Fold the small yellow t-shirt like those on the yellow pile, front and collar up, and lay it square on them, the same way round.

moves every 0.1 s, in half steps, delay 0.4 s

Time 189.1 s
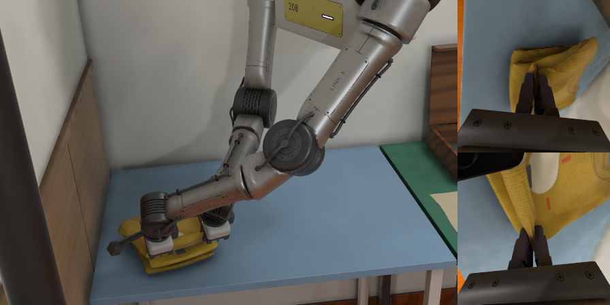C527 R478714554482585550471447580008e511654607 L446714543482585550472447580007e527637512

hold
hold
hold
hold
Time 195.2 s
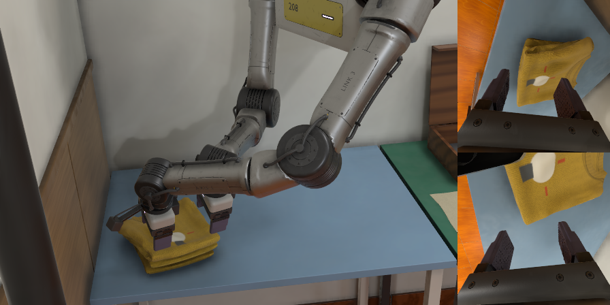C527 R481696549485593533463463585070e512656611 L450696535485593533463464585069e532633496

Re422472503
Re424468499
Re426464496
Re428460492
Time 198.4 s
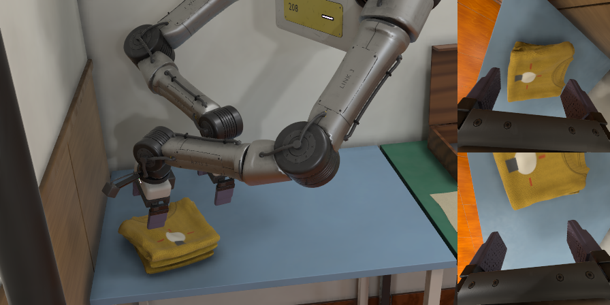C527 R484682557483596522462473588094e447614612 L446684540475594523462468587093e531631494

R514488527490498501500e493496522 L489496513491496512500
R513490523492498502500e493494518 L489496511493496510500
R509492519494500502500 L492498508495496510500
R507496510496500502500 L494498504
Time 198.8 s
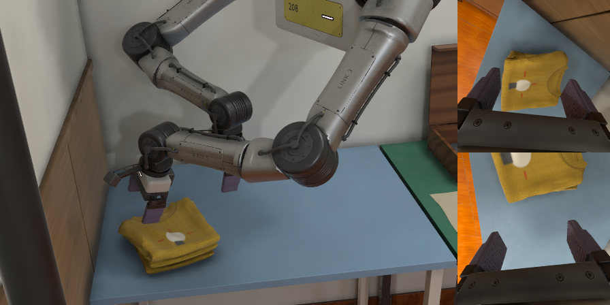C527 R488678564480597513461480590094e446614618 L443683543464592515462471588093e530632496

R504498502 L498500500498500502500
hold
L500500500
R498500500500500500494
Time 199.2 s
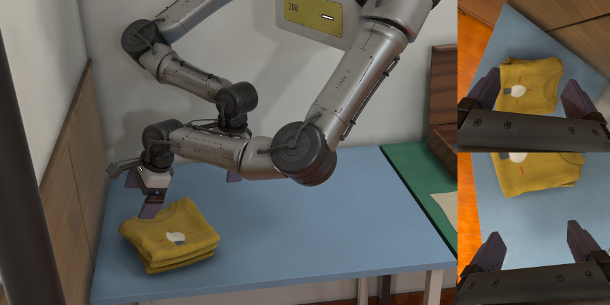C527 R490676569479598506460485591094e444614623 L441682545456589509461472588093e530633498

R486502503498500500500 L502500498
R472504506496500502488 L502498496
R461504508496500502500 L500498494
R459504508496498502488 L502496494502500500500
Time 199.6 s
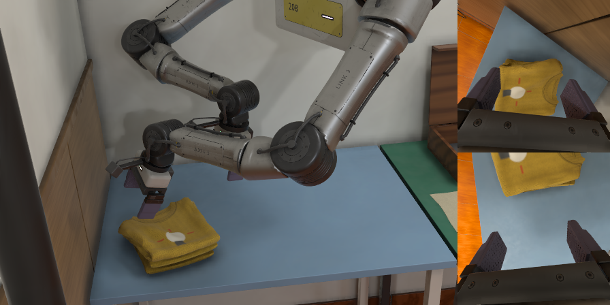C527 R491676569478597506460486591094e444614623 L440682545455589508462472588093e530633498

R453506507496498502500 L502496492
R449508507494500504494 L502496492502500500500
R446510507494500504500 L502496494
R442510505494500504494e488480533 L502496492502500500500
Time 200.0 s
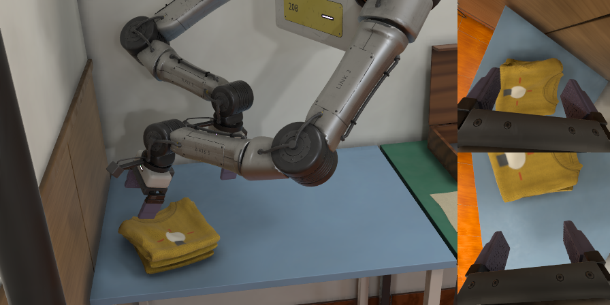C527 R486677570478597504460487591082e443612627 L441682545455589508462472588093e530633498

R440512502494500504500e486476531 L503496490
R436512502494500504494 L503494488502500500500
R434514500494498504500 L505494490
R432516496494500504494 L505494490502500500500
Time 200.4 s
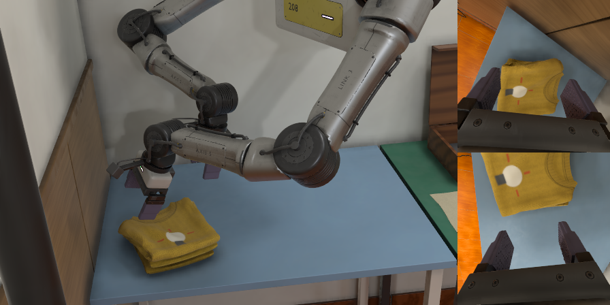C527 R476678572476597500460490591070e441609634 L441681543455589510462471588093e531633496

R430518494494500502500 L505494490
R428518492494500502494e495488514 L503494490502500500500
R427518488494500504500e496488506 L505496490
R425520485494500504500e498494500 L505496490502500498500
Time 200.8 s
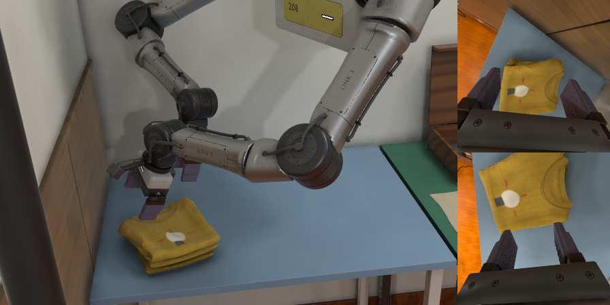C527 R463681572474596496460493591058e439605640 L442680541455589511462470587093e532633494

R427524484494500504500e498498498 L505496488
R429526484494500504500e500502494 L503494490502500500500
R435526484e501504488 L503494490
R439528484496500502500e503506484 L505494490502502500500
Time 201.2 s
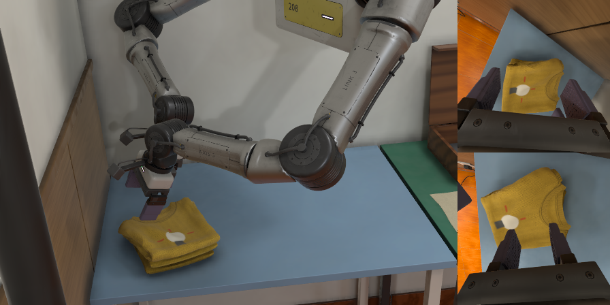C527 R448685571472596492460496592046e438603643 L443679539455589512462469587093e533632492

R445530485 L505496490
R453530485498500502500 L503494490502500500500
R461532486 L502496492
R467536488 L504496492502500500500
